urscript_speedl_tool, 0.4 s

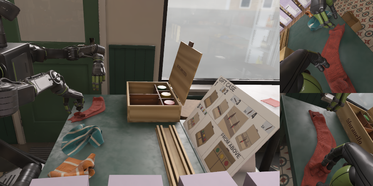R -309 490 931, 2 100 3, 63 -4 78, 33, tips 15 22 124, 23 71 125, 6 70 125, -10 40 66, -21 39 59. L -245 453 1175, 0 100 0, -14 0 99, 62, tips 15 -8 125, 24 -86 125, 6 -86 125, -10 -40 66, -21 -39 60. Base. Camera 1347, 1 38 92, 100 -4 0

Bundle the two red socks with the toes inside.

speedl(in_tool([0.000, -0.008, 0.067, -0.02, 0.00, 0.00]), a=5) # right
rq_move(164) # right
set_thumb([0.000, -0.004, 0.000]) # right
set_index([0.003, 0.001, 0.000]) # right
set_middle([0.000, 0.005, 0.000]) # right
set_ring([0.000, 0.000, 0.003]) # right
set_little([0.000, 0.000, 0.000]) # right
speedl(in_tool([0.000, 0.000, 0.000, 0.00, 0.00, 0.00]), a=5) # left
rq_move(89) # left
set_thumb([0.000, 0.000, 0.000]) # left
set_index([0.000, 0.000, 0.000]) # left
set_middle([0.000, 0.000, 0.000]) # left
set_ring([0.000, 0.000, 0.000]) # left
set_little([0.000, 0.000, 0.000]) # left
set_base([0.000, 0.000, 0.000])
